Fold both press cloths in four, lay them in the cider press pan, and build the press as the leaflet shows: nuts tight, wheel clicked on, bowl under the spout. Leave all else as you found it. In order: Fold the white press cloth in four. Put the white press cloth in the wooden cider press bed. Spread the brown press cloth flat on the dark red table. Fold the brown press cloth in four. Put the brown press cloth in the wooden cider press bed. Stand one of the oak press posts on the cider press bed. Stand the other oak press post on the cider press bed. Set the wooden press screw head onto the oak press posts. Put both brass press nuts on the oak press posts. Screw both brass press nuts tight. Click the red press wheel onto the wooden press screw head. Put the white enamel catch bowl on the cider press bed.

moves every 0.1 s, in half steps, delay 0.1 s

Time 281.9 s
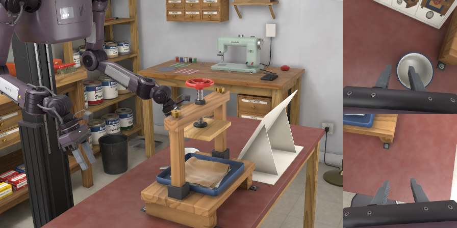C518 R426648572538592489472500404046e334580628 L510669680548588493484500401037e410585721

L498498502
hold
hold
hold
L500500500
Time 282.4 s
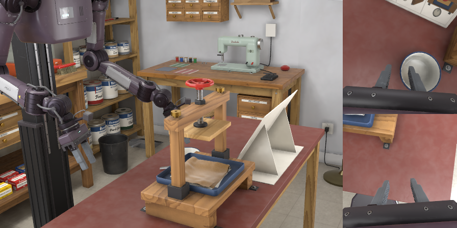C518 R426648572538592489472500404046e334580628 L510671681548587494486501401037e410586720

L500500498
hold
hold
hold
L498520500498500502500
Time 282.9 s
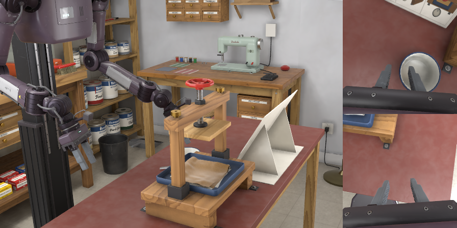C518 R426648572538592489472500404046e334580628 L511671681548588494486501401037e411586720

L498542498
L500548498
L502544498
L502536500
L502524500
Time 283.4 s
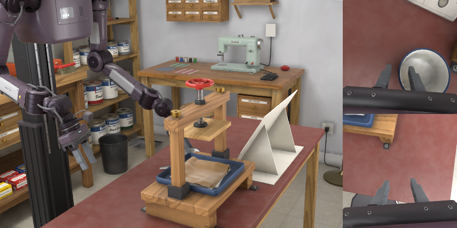C518 R426648572538592489472500404046e334580628 L511681680547588493486500401037e415586717

L500512502
hold
hold
L500498502500498500464
hold
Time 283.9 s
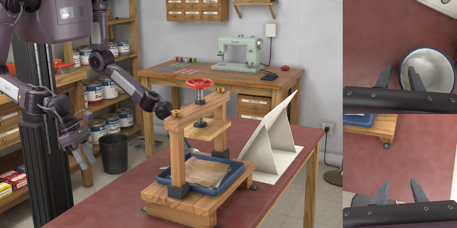C518 R426648572538592489472500404046e334580628 L512685680547588493486500401037e418586716

hold
hold
hold
hold
hold
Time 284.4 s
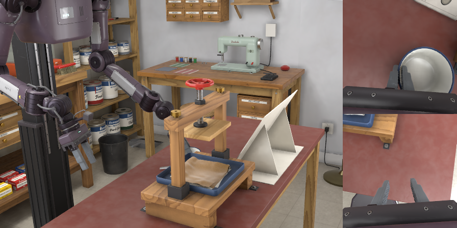C518 R426648572538592489472500404046e334580628 L512684680548588493487500401006e418586716

hold
hold
Le514500522
Le522500538
Le525498536
L498496502e519496533
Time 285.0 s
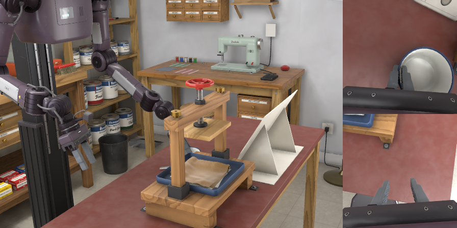C518 R426648572538592489472500404046e334580628 L512685680548588493487499401006e420586720

L496478499502502500500e502496527
L488466491502504500500
L470474462500510500500
L450490441498516500500
L440498429498520498500
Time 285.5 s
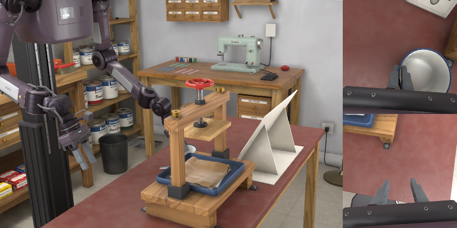C518 R426648572538592489472500404046e334580628 L507680675546588491481500402005e419586726

L437502426500522500500
L439502427500522500500
L438502428498520500500
L436504428498520500500
L442504429498520500500
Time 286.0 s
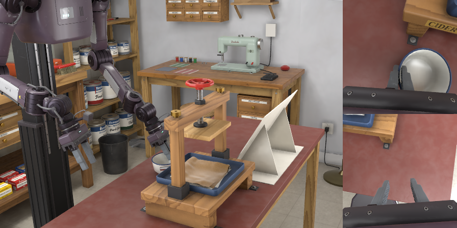C518 R426648572538592489472500404046e334580628 L490681655544588482462500407005e415586723

L455504428500518502500
L473502428500514502500
L496502429498508500500
L515502434
L525502434e547494437
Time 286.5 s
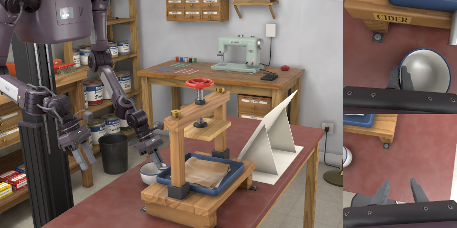C518 R426648572538592489472500404046e334580628 L483682634542588476451500413005e416586712

L526504440e551490440
L516510465
L505516489
L500512502
hold
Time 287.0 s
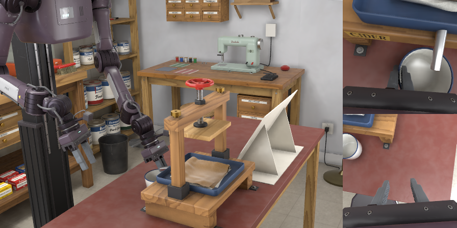C518 R426648572538592489472500404046e334580628 L488684623541588474451498413006e426584699

hold
L500498500500500500500
hold
L499500504
hold
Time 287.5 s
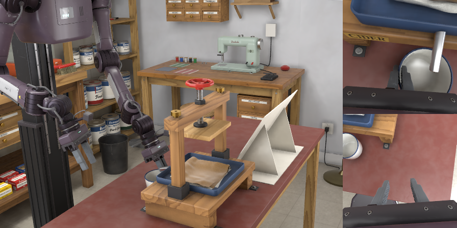C518 R426648572538592489472500404046e334580628 L488684622540588474450497413005e426584699

hold
L500498502500500500500
hold
hold
hold
L500498502500500500500
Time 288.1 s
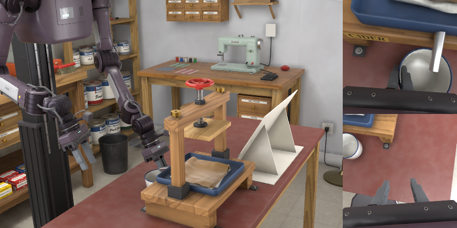C518 R426648572538592489472500404046e334580628 L488684622540588474450497413005e426584699

hold
hold
hold
L500500502500500500531
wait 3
L500498502
hold
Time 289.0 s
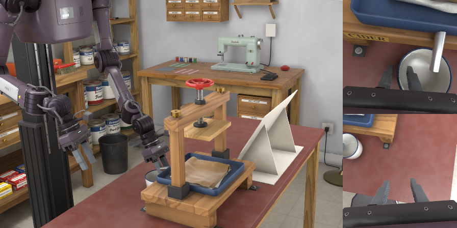C518 R426648572538592489472500404046e334580628 L488684622540588474451497413036e426584699

hold
hold
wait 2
L499498504503500497500
L499498506505500495500
hold
